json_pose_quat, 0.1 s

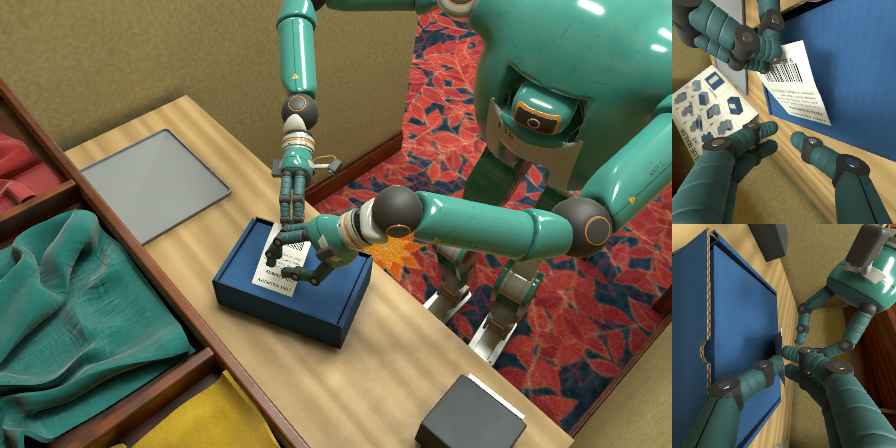R 602 -206 895, 73 60 -31, 31 11 94, 0, tips 0 -8 145, 12 5 146, -12 6 147. L 677 -159 910, 40 -61 -69, -5 73 -68, 13, tips 0 16 145, 12 -14 146, -12 -14 147. Base. Camera 1038 239 1669, -49 -40 -77, -65 76 2
{"right": {"position": [0.602, -0.206, 0.895], "rotation": [0.220, 0.386, 0.712, 0.543], "gripper": 0.000, "thumb": [0.000, -0.008, 0.145], "index": [0.012, 0.005, 0.146], "middle": [-0.012, 0.006, 0.147]}, "left": {"position": [0.677, -0.159, 0.910], "rotation": [0.182, -0.097, 0.913, -0.351], "gripper": 0.013, "thumb": [0.000, 0.016, 0.145], "index": [0.012, -0.014, 0.146], "middle": [-0.012, -0.014, 0.147]}, "base": [0.000, 0.000, 0.000]}

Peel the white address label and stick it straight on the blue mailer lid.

{"right": {"position": [0.604, -0.206, 0.883], "rotation": [0.219, 0.385, 0.713, 0.544], "thumb": [0.000, 0.000, 0.142], "index": [0.012, -0.001, 0.143], "middle": [-0.012, -0.001, 0.144]}, "left": {"position": [0.675, -0.186, 0.893], "rotation": [0.184, -0.098, 0.913, -0.351], "index": [0.012, -0.015, 0.147]}}
